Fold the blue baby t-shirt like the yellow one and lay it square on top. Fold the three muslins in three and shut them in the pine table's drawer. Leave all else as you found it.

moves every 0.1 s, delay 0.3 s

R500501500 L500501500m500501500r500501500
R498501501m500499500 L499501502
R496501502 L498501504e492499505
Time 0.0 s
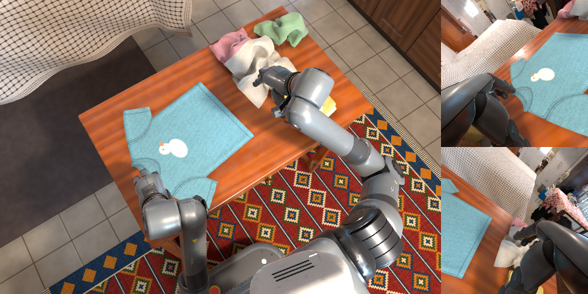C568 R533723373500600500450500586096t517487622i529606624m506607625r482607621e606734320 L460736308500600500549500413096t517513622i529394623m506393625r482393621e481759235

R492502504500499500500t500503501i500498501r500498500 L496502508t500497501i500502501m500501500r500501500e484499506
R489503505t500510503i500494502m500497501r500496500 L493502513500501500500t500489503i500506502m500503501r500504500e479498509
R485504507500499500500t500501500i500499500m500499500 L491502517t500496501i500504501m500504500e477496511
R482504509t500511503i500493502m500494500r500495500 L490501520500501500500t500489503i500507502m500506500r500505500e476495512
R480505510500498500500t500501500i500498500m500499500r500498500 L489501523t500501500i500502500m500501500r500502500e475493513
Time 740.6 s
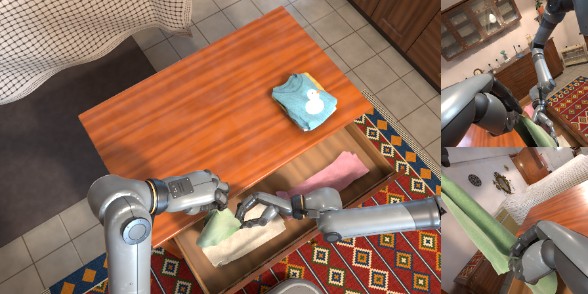C568 R513738289426527438436500576000t517545620i524555623m506555623r487554621e645692287 L498684289535594498413531461000t515453620i524446624m506443624r487450621e463693209

Rt504522489r500499500
Rm500494497
Ri499483492
Rt504523488r500499500
Ri499482492
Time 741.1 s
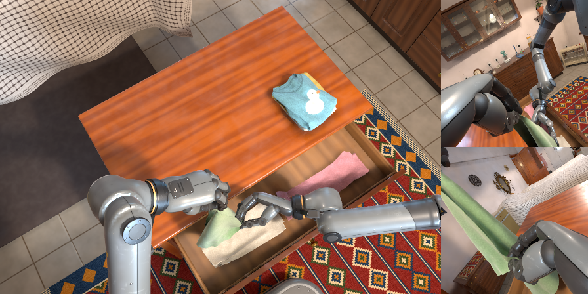C568 R513738289426527438436500576000t517545620i524555624m506554623r487552621e645692287 L498684289535594498413531461000t515453620i524446624m506443624r487450621e463693209

hold
hold
hold
hold
hold
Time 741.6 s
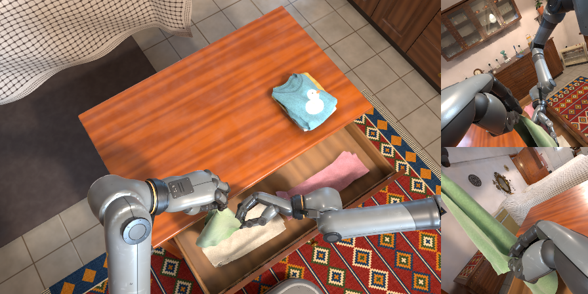C568 R513738289426527438436500576000t517546620i524555624m506553623r487551621e645692287 L498684289535594498413531461000t515453620i524446624m506443624r487450621e463693209

hold
hold
Rm500494498
hold
hold
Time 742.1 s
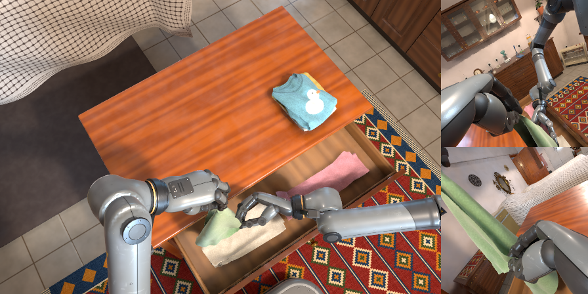C568 R513738289426527438436500576000t517546620i524555624m506553622r487551621e645692287 L498684289535594498413531461000t515453620i524446624m506443624r487450621e463693209

Rt504523488i498482492r500499500
hold
Rm500494497
Rt504524488i498481492
hold
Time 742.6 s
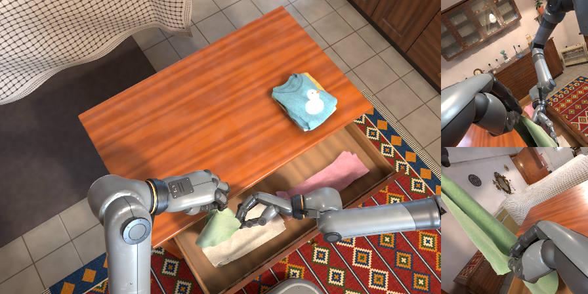C568 R513738289426527438436500576000t517546621i524555624m506553623r487550621e645692287 L498684289535594498413531461000t515453620i524446624m506443624r487450621e463693209

Rt504524487
Rt504525487i498480491m500493497r500499500
hold
hold
Rr500499500
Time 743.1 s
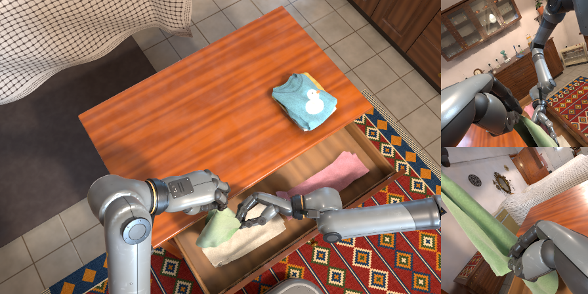C568 R513738289426527438436500576000t517546621i524555625m506552623r487550621e645692287 L498684289535594498413531461000t515453620i524446624m506443624r487450621e463693209

Ri498479490m500492496
hold
hold
hold
hold
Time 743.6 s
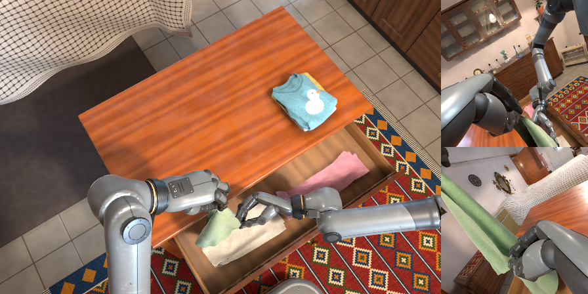C568 R513738289426527438436500576000t517546621i524555625m506553624r487548621e645692287 L498684289535594498413531461000t515453620i524446624m506443624r487450621e463693209

hold
hold
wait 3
R501501501501500500500 L499500499500499500500
R502500502501500499500 L499500499499498500500
R503498502502500498500 L499499499499497500500
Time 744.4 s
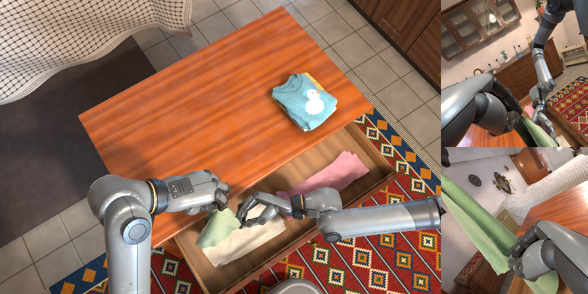C568 R513738289426527438436500576000t517546621i524555625m506553624r487548621e645692287 L498684289535594498413531461000t515453620i524446624m506443624r487450621e463693209

R504497502503500498500 L498499498500495500500
R504495503503500497500 L498498497500494500500
R505494504503501496500e510514476 L498497497500493500500
R506493505504501496500e509514476 L497498498499492500500
R507494506504501496500e508510482 L497499497499492499500
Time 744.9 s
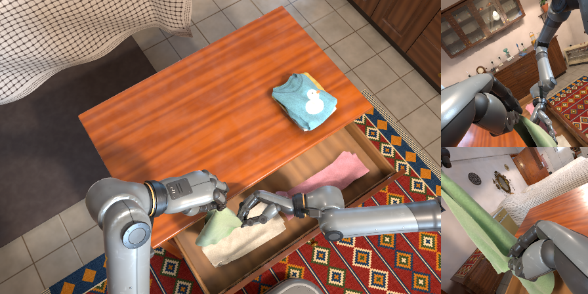C568 R514737290427530439436499576000t517546621i524555625m506553624r487548621e647693285 L497683289535594499416530456000t515453620i524446624m506443624r487450621e463694207

R506494506505501496500e506506487 L497498497500492499500
R506493506504501496500e505504489 L496498498500492500500
R505493505504501496500 L497499498499492500500
R505494505504501496500 L497500497499492500500
R506493505504500496500 L497500497499492500500
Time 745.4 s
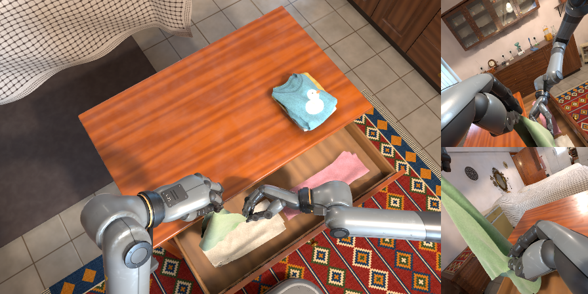C568 R517733293429541443437499577000t517546621i524555625m506553624r487548621e651698275 L496681288535594503423531444000t515453620i524446624m506443624r487450621e462696203

R506493505504500496500 L497500498499492500500
R505493505505501496500 L498500498500492500500
R505493504505501496500 L498500498500491500500
R505492504504501496500 L497500497499491499500
R505493505504501496500 L497501497499492499500
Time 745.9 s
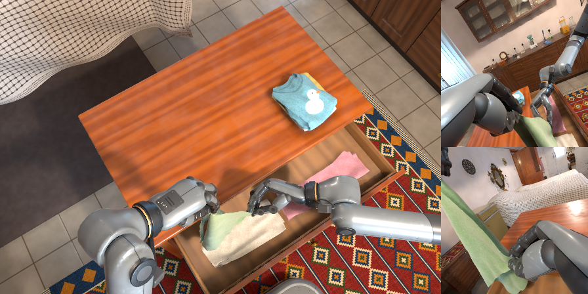C568 R521729296432550447437498578000t517546621i524555625m506553624r487548621e653698272 L494680287534594507433529432000t515453620i524446624m506443624r487450621e462697198

R505493505504501495500 L498501498499492501500
R505493504505501495500 L498501498499491501500
R505493504505501495500 L498502498500490501500
R505493504504501495500 L498502498500490501500
R505492504504501495500 L498503498500490501500
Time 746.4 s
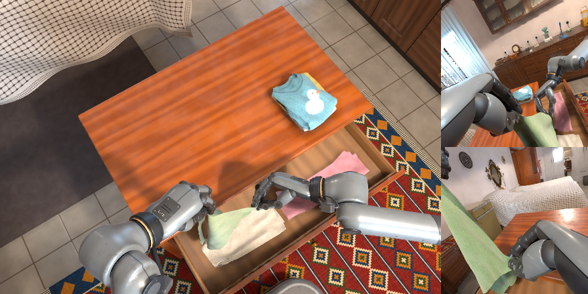C568 R524725299436560453439496579000t517547621i524555625m506553624r487548621e655698271 L492680286533594511445529422000t515453620i524446624m506443624r487450621e462698193

R505493504505501494500 L498503498499490501500
R505493505505502494500 L498504498499490502500
R505492505505502495500 L498504498500490502500
R505492504505501495500 L498504497500490501500
R505492503505501494500 L499505498500491501500
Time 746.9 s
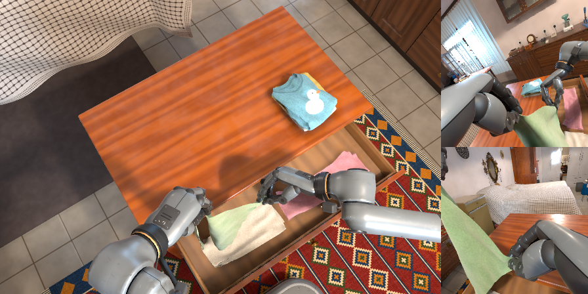C568 R527721301441570460440496580000t517547621i524555625m506553624r487548621e655696272 L491681285529594516460527412000t515453620i524446624m506444624r487450621e463700188

R505493504505502494500 L499505499499491502500
R504493504504502495500 L498505498499490502500
R504493504504501495500 L498505498500490501500
R504493504505501494500 L499506498500490501500t505479489
R503493503505501494500 L499506498499490502500
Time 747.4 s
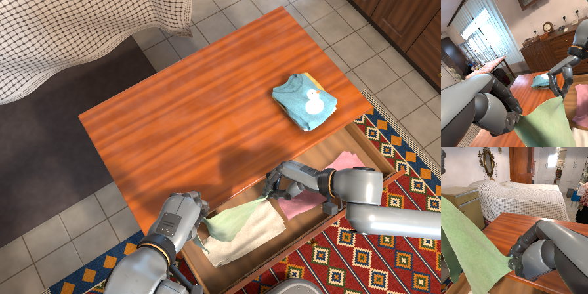C568 R530716304448580469442494581000t517547621i524555625m506553624r487548621e656694274 L490683284523595520477525406000t515453620i524446624m506444624r487450621e463701183

R502493503505501494500 L499506499499490502500
R502493503505502495500 L500506499499490501500
R502494502504502495500 L500506499499490501500
R502494501504501494500 L500506499499491502500
R502493502505501494500 L500506500498491502500
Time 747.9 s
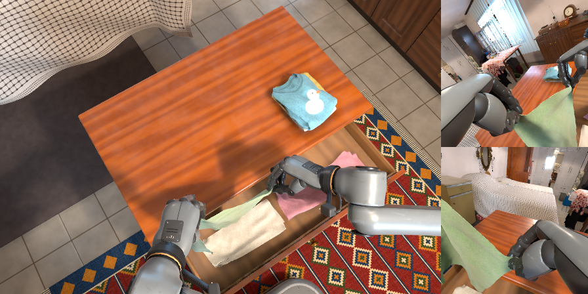C568 R532712306456587477443493582000t517547621i524555625m506553624r487548621e654692278 L489685283516596523495524403000t515453620i524446624m506444624r487450621e464702180

R502493502505502494500 L500506500498491502500
R501494502505502494500 L500506500498491502500m500509496
R501494502505502494500 L500507499497491502500
R502493502505502495500e490502506 L499507499497491502500
R501494502505501495500e487510502 L499508500498491502500t505478489
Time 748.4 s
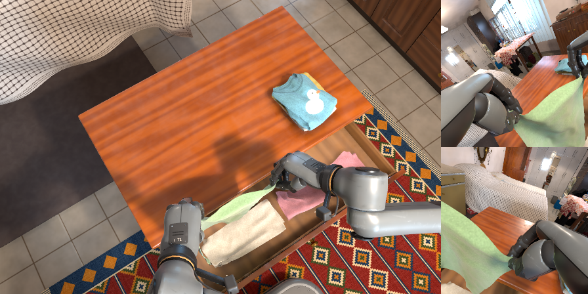C568 R533708308465593487445491583000t517547621i524555625m506553624r487548621e652690283 L488688283509597523512521403000t515453620i524446624m506444624r487450621e465703180

R501495501504501494500e483513501 L500508500498491502500
R501494502505502494500t504524487e484509504 L500508500498492502500
R501494502505502494500e486503508 L500508500498492501500i499518492m500510495r500501500
R500495501505501494500e487498511 L501509500498491501500
R500494501505501494500 L500509500497491502500
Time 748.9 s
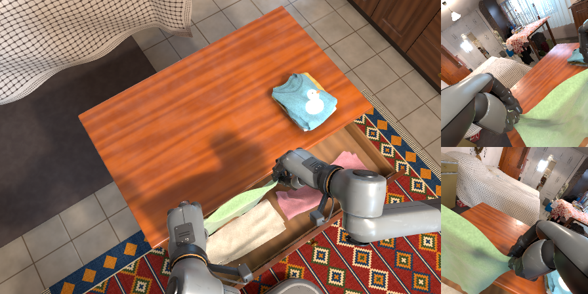C568 R535705309475597496447489584000t517547621i524555625m506553624r487548621e646693285 L488692283502598519528518406000t515453620i524446624m506444625r487450621e465703183

R500494501505502494500 L500509500497491502500
R500494501504502495500 L500509500498491502500
R500495501504501496500 L500507500499493501500
R500497501503501496500 L501506500499495501500i498519491
R500498500502501497500 L501505500498496501500
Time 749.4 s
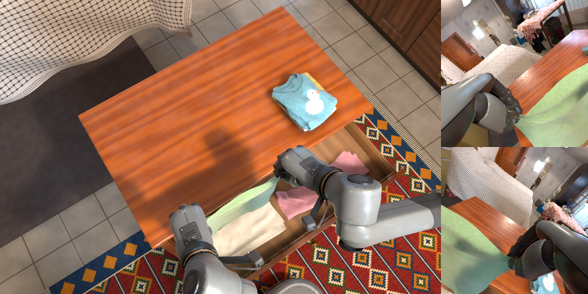C568 R535701310486599507448487585000t517547621i524555625m506553624r487548621e639693290 L488696282496599514542515411000t515453620i524446624m506444625r487451621e466703186

R500499500501501498500 L500504500499497501500
hold
hold
hold
hold
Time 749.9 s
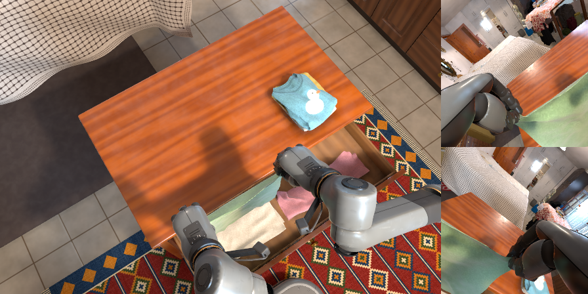C568 R535699311492599512449486585000t517547621i524555625m506553624r487548621e635691293 L488698282493599512551514415000t515453620i524446624m506444625r487451621e466704189

hold
hold
hold
hold
hold
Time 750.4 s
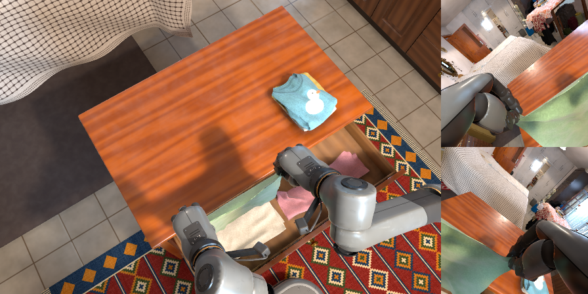C568 R535699311493599512449486585000t517547621i524555625m506553624r487548621e635691294 L488698282493599512551514415000t515452620i524446624m506444625r487451621e466704189

R500502499 L501502499
R501503497 L501503497499500499500
R502504495499500499500e498504497 L501504495
R503505494e496511493 L502505494499500499500
R503506492499500499500e492521486 L503506492498500499500
R504507491498500499500e487528479 L503507490498500499500
R504507490498500498500e486529475 L503507490498500499500
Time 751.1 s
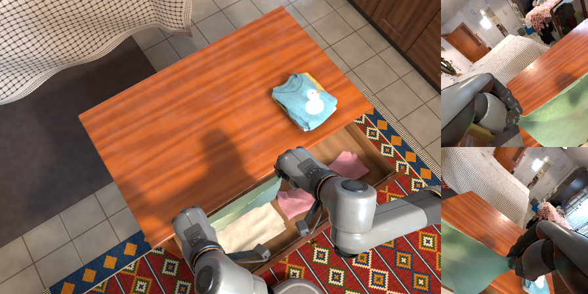C568 R536700309493599511449487585000t517547621i524555625m506553624r487548621e635692293 L488699281494599511551513415000t515452620i524446624m506444625r487451621e467704188

R504508489e485527473 L504508490498500499500
R504508489499500498500e486525472 L504508489498500499500e508506494
R505509490498500498500e486523472 L504508489498500498500e515512494
R505509490498500499500e487520472 L505508490498500499500e524518496
R505508490498501499500e487518472 L505509490498500499500e534523498
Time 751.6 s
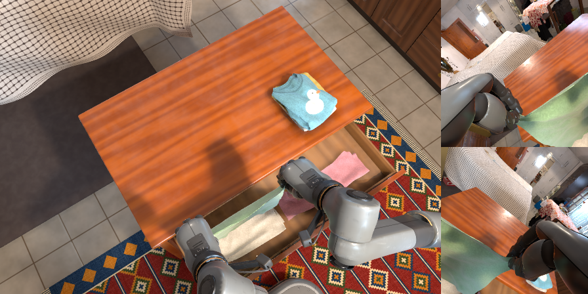C568 R538703304495600508448491585000t517547621i524555625m506553624r487548621e630706281 L490703276495600507551509414000t515452620i524446624m506444625r487451621e468705183

R506508490498501498500e487515471 L505509490498500499500e538522497
R505508490498500498500e488513470 L504508490498500499500e539519497
R505509490e489511470 L504508489498500500500e539516498
R505509490499500499500e490510470 L505509489497500500500e539514498
R505508490498500499500e489508471 L505509490e538511498
